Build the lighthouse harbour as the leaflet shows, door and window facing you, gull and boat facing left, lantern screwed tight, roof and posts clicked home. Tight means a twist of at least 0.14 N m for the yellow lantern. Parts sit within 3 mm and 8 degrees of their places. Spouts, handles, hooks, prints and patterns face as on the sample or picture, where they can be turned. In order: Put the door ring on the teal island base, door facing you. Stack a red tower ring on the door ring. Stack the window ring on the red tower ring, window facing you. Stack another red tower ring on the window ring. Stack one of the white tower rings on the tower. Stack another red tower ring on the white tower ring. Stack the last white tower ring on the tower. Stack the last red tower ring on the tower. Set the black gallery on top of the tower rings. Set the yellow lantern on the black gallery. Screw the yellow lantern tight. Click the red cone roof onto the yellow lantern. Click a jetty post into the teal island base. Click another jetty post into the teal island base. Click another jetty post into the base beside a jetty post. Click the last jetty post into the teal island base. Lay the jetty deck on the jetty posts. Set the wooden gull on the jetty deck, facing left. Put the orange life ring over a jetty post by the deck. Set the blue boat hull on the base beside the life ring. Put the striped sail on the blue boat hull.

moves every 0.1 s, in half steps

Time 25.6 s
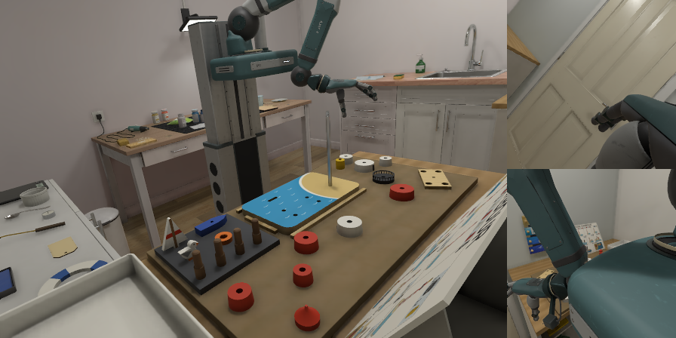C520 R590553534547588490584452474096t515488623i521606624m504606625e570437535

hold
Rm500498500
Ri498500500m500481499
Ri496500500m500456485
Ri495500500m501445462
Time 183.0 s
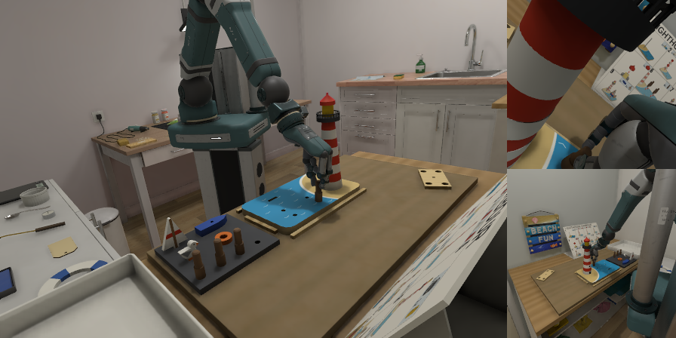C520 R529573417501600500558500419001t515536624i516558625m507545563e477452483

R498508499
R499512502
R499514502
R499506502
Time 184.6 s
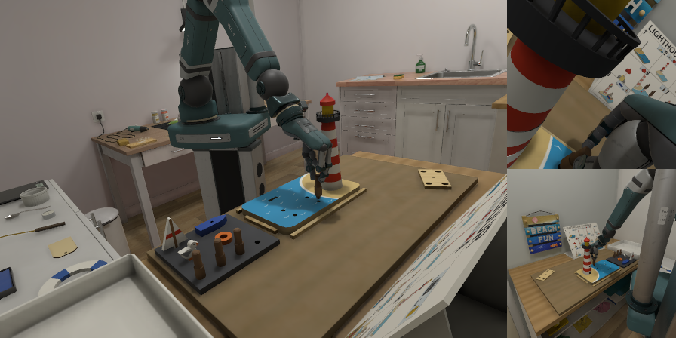C520 R529569417501600500558500419001t516535624i517558625m507545562e475450485

Rt501513495i501487495
R497504501496500498500t501513496
R497508503495502496500
R497510501i502488496
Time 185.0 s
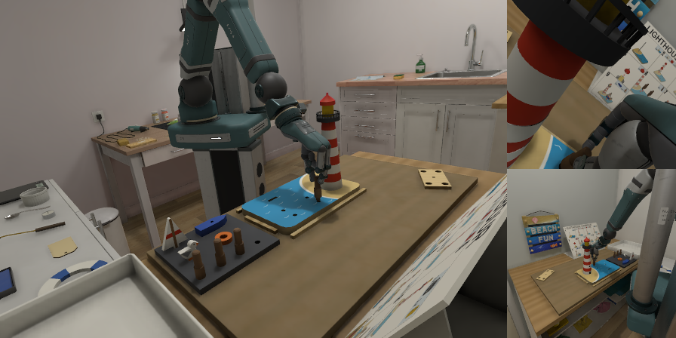C520 R529570417502600498558497418002t515535624i516558625m507545562e475450485

R500512500498500499500
R500514500t502513496
R500512500
R500506500
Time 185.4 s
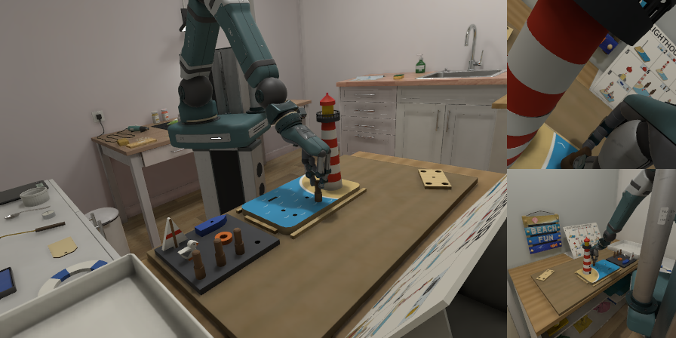C520 R529573417502600498558497418002t516535624i516559625m507545562e476451484

R500502500
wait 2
Rt500506498i501494498
Rt500499500i500499500
Rt500498500i500502500
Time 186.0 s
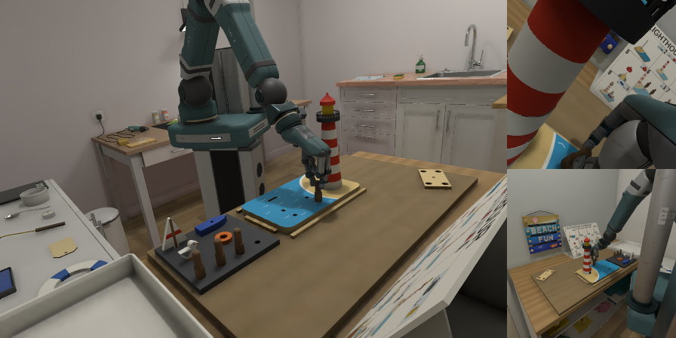C520 R529573417503600497558497418003t516534624i516560626m507545562e476451483

Rt500496500i499504500
hold
Rt500497500m500500501
Ri500501500m500500502
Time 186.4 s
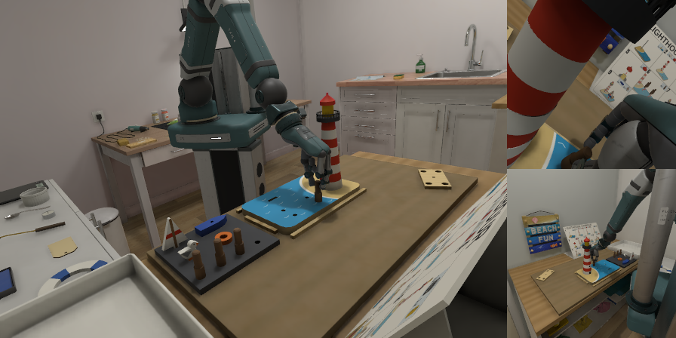C520 R529573417502600498558497418008t515531624i515563625m507545562e476451483

Ri500501500m500499507
R500494500m500497506
R501484498502500501500m499499507
R501478498503498503500m499501504
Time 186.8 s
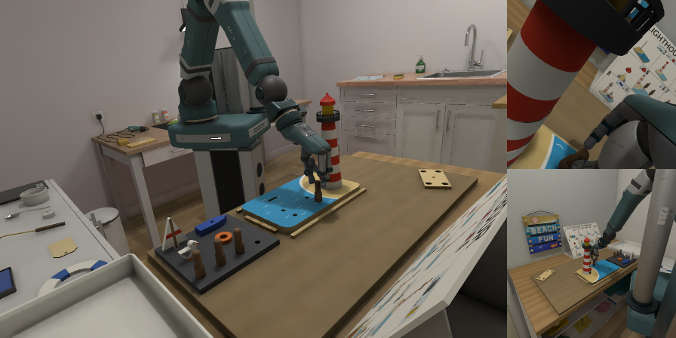C520 R529571417502600498558498418009t515530624i515564626m506543570e476451484

R501478498505498504500m500501504
R503482499m500500502
Rm500500502
R500498500
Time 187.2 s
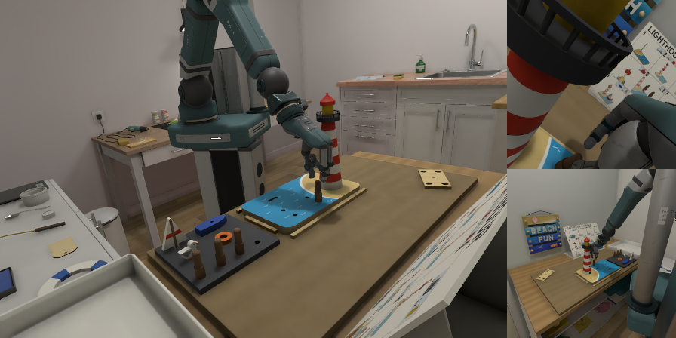C520 R529568417500600500558500419009t515530624i515564626m506543573e475450486

Rt500504500i501495500m500500501
hold
Rt499504500i500494500
Rt499504500i500494500
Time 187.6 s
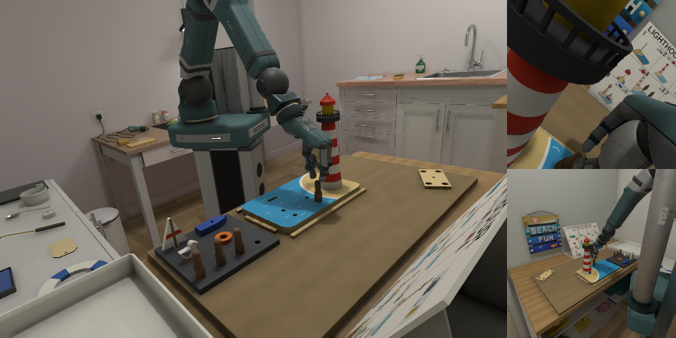C520 R529568417500600500558500419002t515534624i516559626m506543574e475450486

Rt500504500i500494500
Rt500504500i501494500
Rt500504500i501495499
Rt500504500
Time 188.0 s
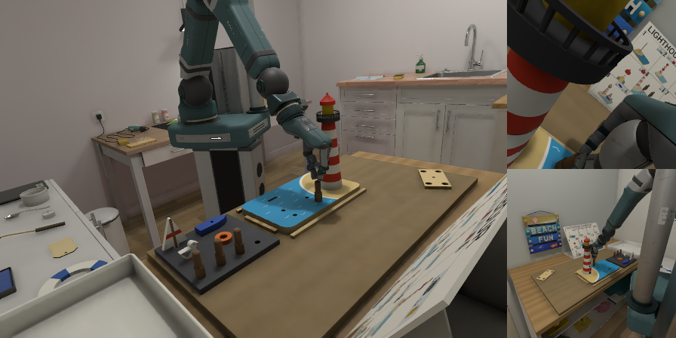C520 R529568417500600500558500419000t515538624i517552625m506543574e475450486

Rt500504500
R500506500t500501500
R500514500t500504499i500495499m500500499
R500516500m500500497
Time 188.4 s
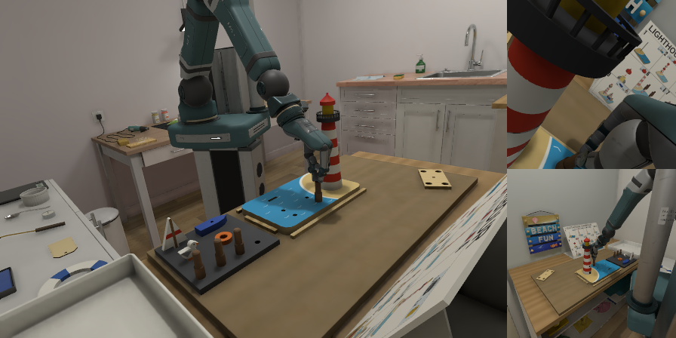C520 R530569416500600500558499419000t515540625i517552626m506543573e475450485

R497518501t501507497i502491497
R497526501t501511496i502488496m500500497
R497530501m500500497
Rm500500497
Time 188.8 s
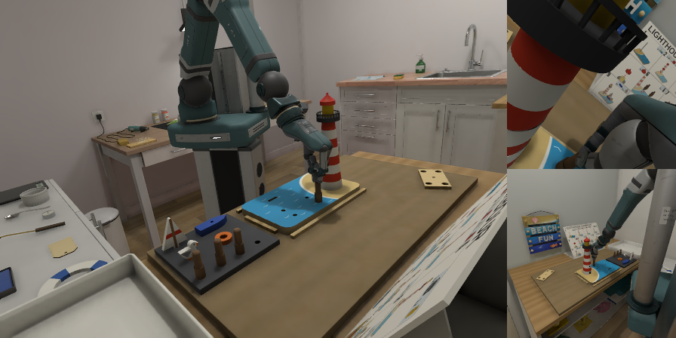C520 R530569416501600499558499419000t515540624i517550625m506544569e476451484

Rm500500497
hold
Rm500500497
R497526501
R497508501m500500497
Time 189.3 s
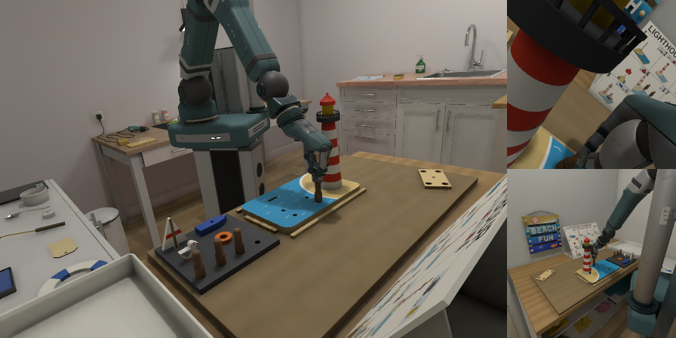C520 R530569416501600499558499419000t515540624i517550625m506544566e476451484

R493488497
R471484476502508501500m500501498
R446488455500514500500
R427494440500518500500t502506498i501496498m500500502
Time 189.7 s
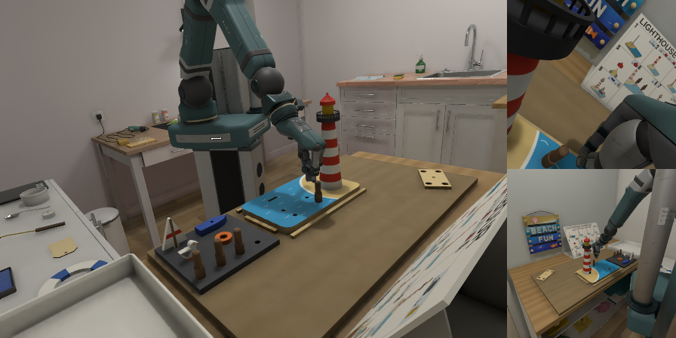C520 R525567413500600500555500416000t514540624i517550625m506544563e473450484

R419498432500522500500t501496500i499508501m500499507
R415498430500522500500t500489500i498515501m500498508
R412498428500522500500t500489500i498514500m500499507
R413498427500522500500m500500502
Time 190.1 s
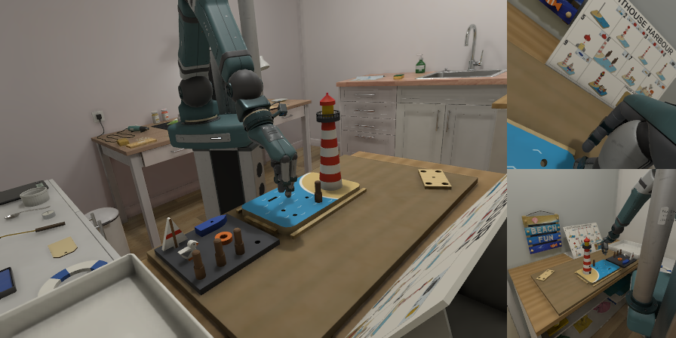C520 R506567397500600501539500408005t515532624i515562626m506543571e467451479

R412500428499520502500m500500502
R411500430497518501500i500501500m500501502
R415498432497518501500
R429498443500516500500
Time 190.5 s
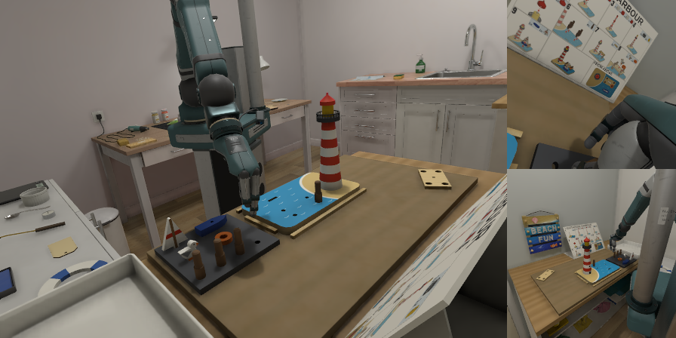C520 R491566384500600500527500404010t515529624i515565625m507543573e461454472

R445500457500512500500
R469500477
R486500491
hold
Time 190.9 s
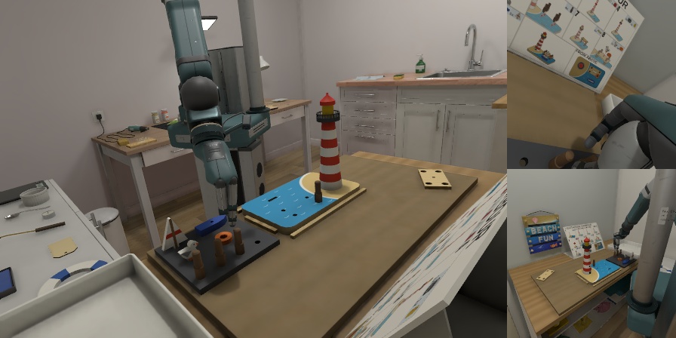C520 R481566376500600500520500402011t515529624i515565625m507544574e459456469

hold
R506516501
R512534499
R512540499500498500500
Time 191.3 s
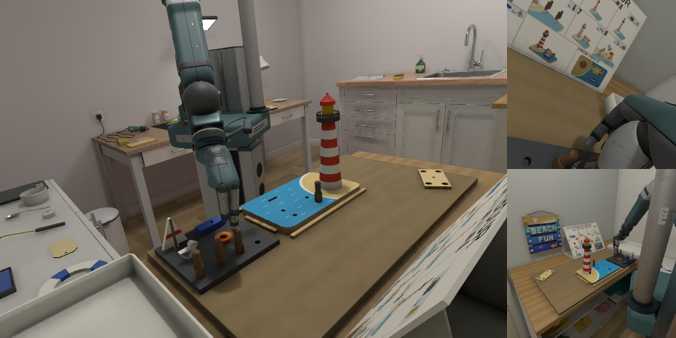C520 R482570376500600500520500402011t515529624i515565625m507544574e459458467

R506534501
R502520501
hold
hold
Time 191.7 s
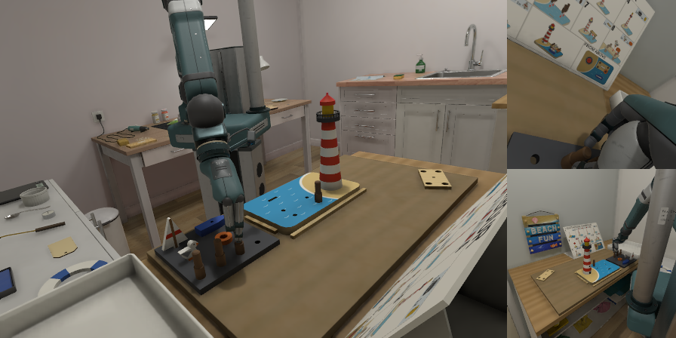C520 R483575376500600500521500402011t515529624i515565625m507544574e460460465

Rt500504500i500495500
hold
Rt500504500i500495500
Rt500503500i501495500
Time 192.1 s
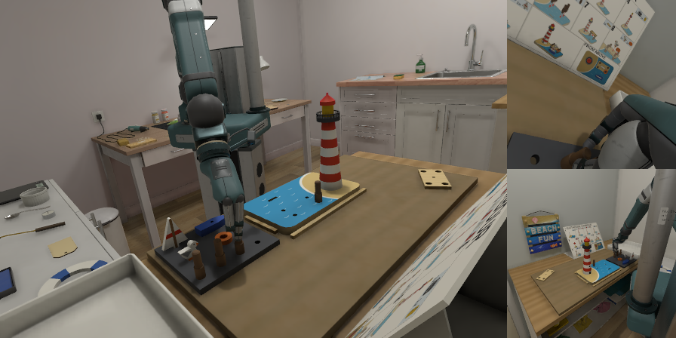C520 R483575376500600500521500402005t515532624i515561626m507544574e460460465

Rt500503500i501495500
Rt500499500i500498499
Rt501505499i501494498m500500499
Rt501510497i501490496m500500497
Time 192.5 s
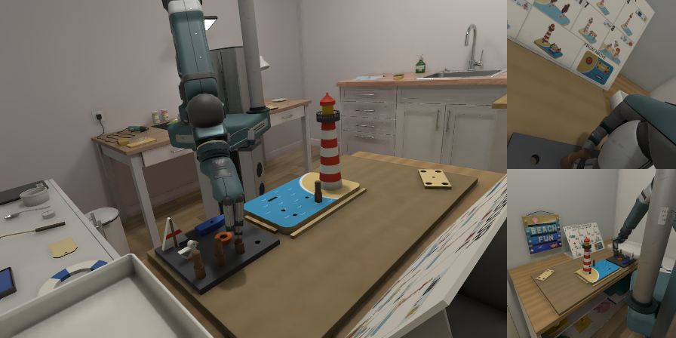C520 R483575376500600500521500402004t515532624i516558625m507544574e460460465

R499498502t501514496i502489496
R501484503i502489496m500500497
R507472508500498500500t501511497i502490497m500500497
R528474526500494500500t501507498i501494498m500500497
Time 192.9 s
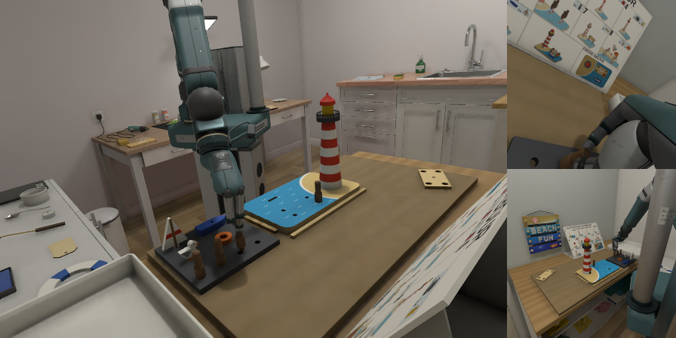C520 R485571377500600500522500402002t515534624i516558625m507544569e460458467

R550482545500490500500t501505499i501495499m500500497
R567484560500484500500m500500497
R577488571500482500500m500500497
R582492575500480500500t500506498
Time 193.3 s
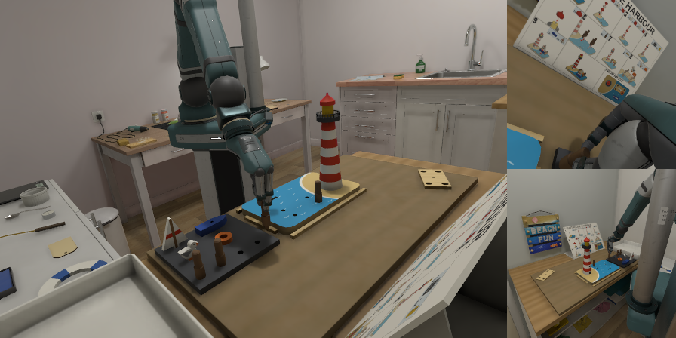C520 R499568391500600499534499406003t515533624i516558626m507544566e464453474

R582498575502480501500t501508497i501493497m500501498
R570504563502482501500t501509497i501491497m500501498
R555508547500486500500t501510497i501490496
R532506526t501511497i501489496
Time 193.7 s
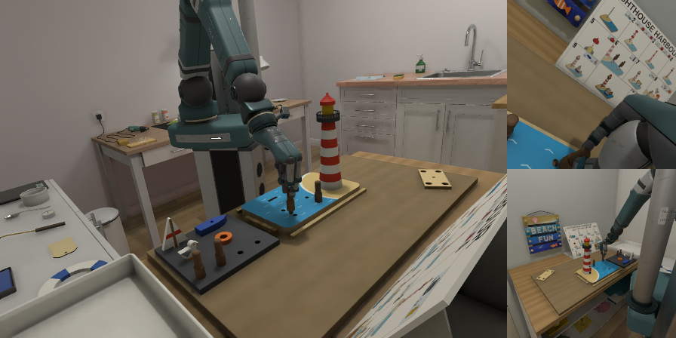C520 R511569402499600500545500410002t515534624i516558625m507545564e469451480

R513502510t501507498i501493498m500500499
Rt501505499i501495499
Rm500500501
R500498500500500500500
hold
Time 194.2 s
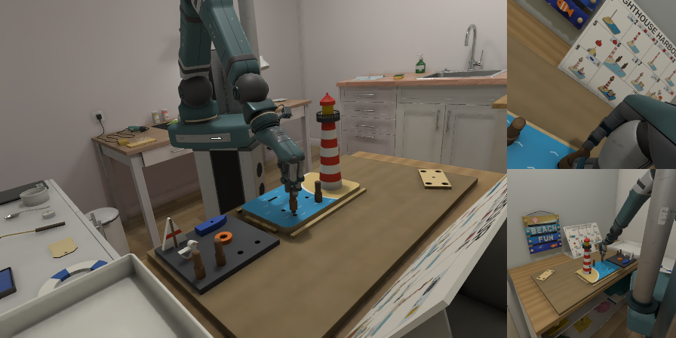C520 R513569403500600500545500411003t516534624i516558626m507545564e470451480

hold
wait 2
R501502498498500499500
R501506498497500497500
R501510498
